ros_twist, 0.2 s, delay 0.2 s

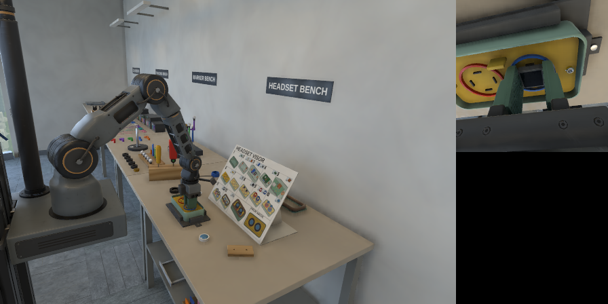R 472 86 58, 1 0 -100, -1 -100 0, 27. Base. Camera 55 -869 610, 50 81 -29, 86 -51 5

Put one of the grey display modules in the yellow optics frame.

twist: {linear: {x: 0.000, y: 0.000, z: 0.000}, angular: {x: 0.00, y: 0.00, z: 0.00}}
gripper: {position: 0.042}
cmd_vel: {linear: {x: 0.000, y: 0.000}, angular: {z: 0.00}}
